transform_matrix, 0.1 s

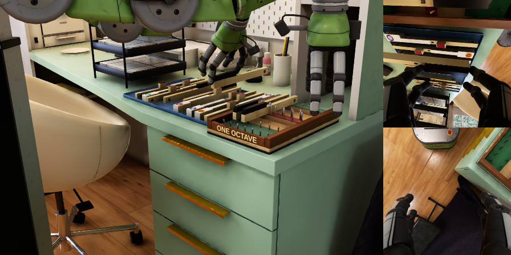R 553 94 176, 0 0 -100, 0 100 0, 126, tips 18 -74 147, 18 74 147, -18 74 147, -18 -74 147. L 315 466 132, -31 36 -88, -59 -80 -12, 84, tips 18 49 147, 18 -51 147, -18 -43 147, -18 42 147. Base. Camera 472 -701 407, -19 92 -35, 98 19 -3
right matrix: -1.000 0.000 -0.002 0.553 0.000 1.000 -0.002 0.094 0.002 -0.002 -1.000 0.176; gripper: 0.126; thumb: 0.018 -0.074 0.147; index: 0.018 0.074 0.147; middle: -0.018 0.074 0.147; ring: -0.018 -0.074 0.147
left matrix: 0.743 -0.595 -0.307 0.315 -0.487 -0.795 0.361 0.466 -0.459 -0.119 -0.881 0.132; gripper: 0.084; thumb: 0.018 0.049 0.147; index: 0.018 -0.051 0.147; middle: -0.018 -0.043 0.147; ring: -0.018 0.042 0.147
base: 0.000 0.000 0.000

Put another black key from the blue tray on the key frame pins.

right matrix: -1.000 0.001 -0.002 0.553 0.001 1.000 -0.001 0.094 0.002 -0.001 -1.000 0.176
left matrix: 0.746 -0.593 -0.302 0.357 -0.489 -0.796 0.356 0.429 -0.451 -0.118 -0.885 0.131; gripper: 0.069; thumb: 0.018 0.040 0.147; index: 0.018 -0.037 0.147; middle: -0.018 -0.040 0.147; ring: -0.018 0.038 0.147
